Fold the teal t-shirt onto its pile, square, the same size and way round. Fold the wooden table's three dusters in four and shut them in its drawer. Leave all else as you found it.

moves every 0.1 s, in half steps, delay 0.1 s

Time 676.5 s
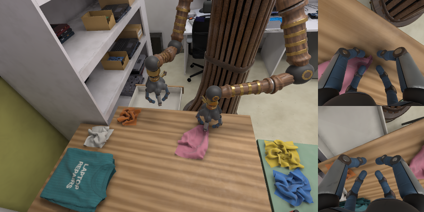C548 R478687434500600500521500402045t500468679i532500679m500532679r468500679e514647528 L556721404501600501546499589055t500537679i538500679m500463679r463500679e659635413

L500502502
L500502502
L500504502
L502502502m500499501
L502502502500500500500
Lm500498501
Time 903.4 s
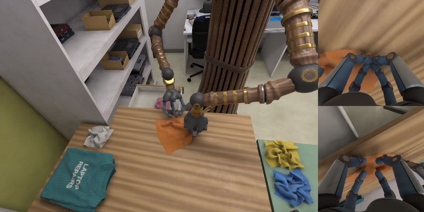C548 R505717426511583445517444419045t500468679i532500679m500532679r468500678e478632564 L534717389500600500598500480007t500514674i512500673m500487673r487500673e629606371

R532502503500494500500 L538502506500492500500
R528502502500494500500 L535502508500494500500
R524502502500496498500 L529500507500496498500
R514502502t500495502 L518500503500498498500
hold
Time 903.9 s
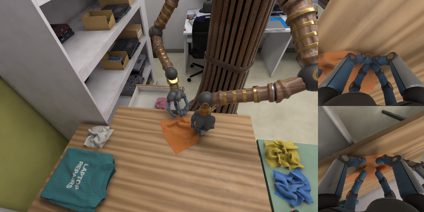C548 R513717426514583446521444420047t500466679i532500679m500532679r468500678e479633562 L544718390500600500599500486007t500514674i512500673m501487673r487500673e638606372

R502502502498498500500
Rt500496502
hold
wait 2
Rt500496502
R500490502t500494502i503500500m500503500r498500500
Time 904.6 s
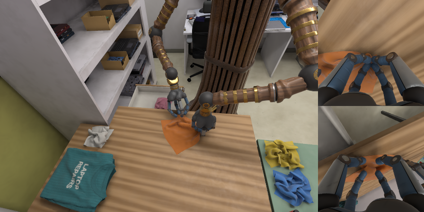C548 R513717426515583446522444420046t500466679i532500679m500532679r468500678e479633562 L544718390501600500599500486007t500514674i512500673m501487673r487500673e638606372

R497466504
R491450503500500500500t500497501
R487448504t500503498
R484454501505494505500t500504498
R474462496511488510500
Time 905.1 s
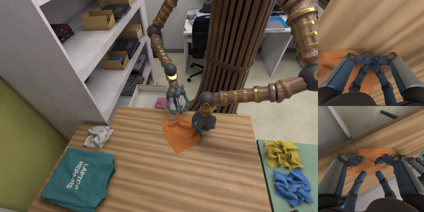C548 R511708427515583446522444420054t500462681i535500679m500535679r466500678e475630564 L544718390501600500599500486007t500514674i512500673m501487673r487500673e638606372

R464466482514484514500
R456470469518482517500 Lr528500479
R452474456518480517500
R450476447518480517500
R452480444518480517500
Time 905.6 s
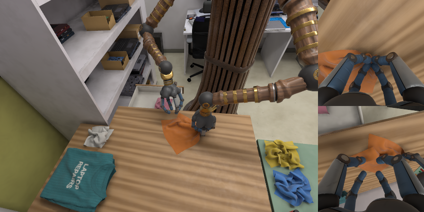C548 R501700421510591461541460418051t500465679i535500679m500535679r466500678e462619547 L544718390501600500599499486007t500514674i512500673m501487673r487500673e638606372

R461486443518480517500
R470492445516478515500
R480498448516476511500
R484504451515476508500
R485510453513478506500
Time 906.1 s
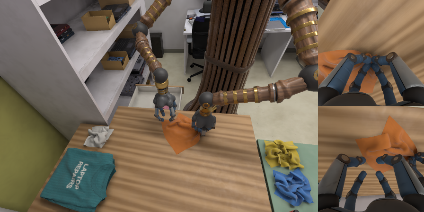C548 R490697405504598479562481424051t500465679i535500679m500535679r466500678e457606518 L544718390501600500599499486007t500514674i512500673m501487673r487500673e638606372

R487514455513478506500e524468411 L499498504
R486516459513480506500
R488518464511482506500
R491520468509482506500
R492514474507486505500
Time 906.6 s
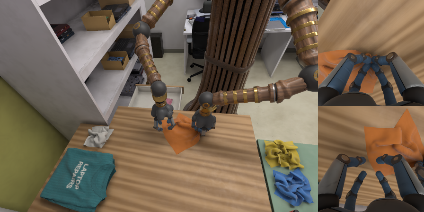C548 R486702393502600493577494437051t500465679i535500679m500535679r466500678e464598495 L544718390501600500599500486007t500514674i512500673m501487673r487500674e638606372

R496506489
hold
hold
hold
hold
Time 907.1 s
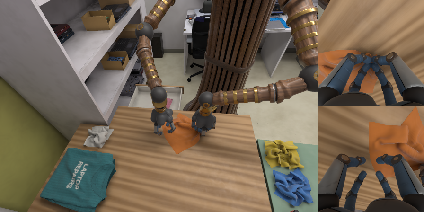C548 R485704389500600497581498441051t500465679i535500679m500535679r466500678e468597489 L544718390501600500599500486007t500514674i512500673m501487673r487500674e638606372

hold
R514498500500496500500 L507498509500498502500
R527498496502492500500 L514498516500496502500
R537496494502490500500 L519500523498496500500
R542496493500490500500 L520500526498496500500
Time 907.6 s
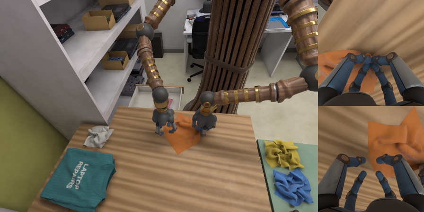C548 R488705389500600497583498444051t500465679i535500679m500535679r466500678e470597487 L546718392500600500599500488007t500514674i512500673m501487673r487500673e641607373

R544498491500488500500 L520500526500496500500
R546498491502486500500e525492470 L520500528500496500500e510500504
R546496491502486500500 L522500528500496500500
R546496489502486500500 L522500528500496500500
R546498491502488500500 L522500528500496500500
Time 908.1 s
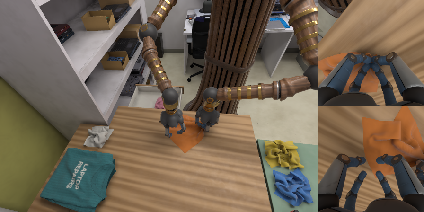C548 R500704385500600499589499454051t500465679i535500679m500535679r466500678e475596481 L551718398499600500600501492007t500514674i512500673m501487673r487500673e645608374

R542498493500490500500 L518498525500496500500
R537498496500490500500 L516498525500496498500
R529498497500492500500 L513500520500496498500
R516498499500494500500 L508500511500498500500
hold
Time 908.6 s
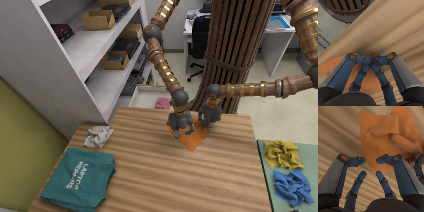C548 R511704383500600500593500463051t500465679i535500679m500535679r466500678e481596476 L556718404500600500600500496007t500514674i512500673m501487673r487500674e649609377

R500496502500500500500
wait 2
R501498504
hold
L499498504
hold
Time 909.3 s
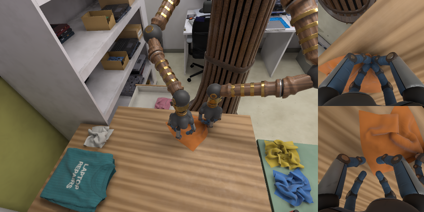C548 R512704382500600500593500464051t500465679i535500679m500535679r466500678e481596476 L557718404500600500600500496007t500514674i512500673m501487673r487500674e650609377

hold
hold
R516502503500490500500 L502498514
R532504501500480500500 L504498525500498500500
R542506503500476500500 L505498531500496500500
R544506503498472500500e521498481 L505498533500496500500
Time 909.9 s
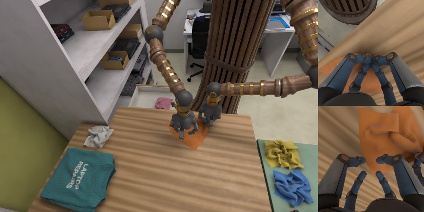C548 R516705382500600500596500474051t500465679i535500679m500535679r466500678e483597474 L557718408500600500600500497007t500514674i512500673m501487673r487500674e650610378

R546508501498470500500 L502498535500496500500
R546506501500470500500 L502498537
R542508503500474500500 L503498533498498500500
R534506501500478500500 L504498527498496500500
R518502503500488500500 L501498516
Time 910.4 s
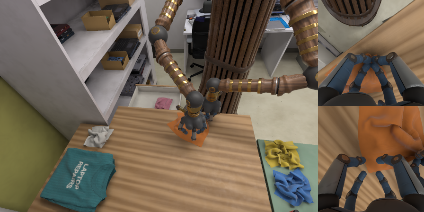C548 R528708382500600500600500500051t500465679i535500679m500535679r466500678e488597470 L558718417500600500600500500007t500514674i512500673m501487673r487500674e650613381

hold
R499498504
hold
hold
hold
hold
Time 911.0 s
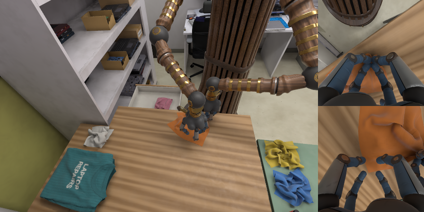C548 R530708382500600500600500504051t500465679i535500679m500535679r466500678e490597470 L558718418500600500600500501007t500514674i512500673m501487673r487500674e650614381

R501496504
hold
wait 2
R515502496500492500500
R528506488498484500500
R532512487498480500500 L502498502
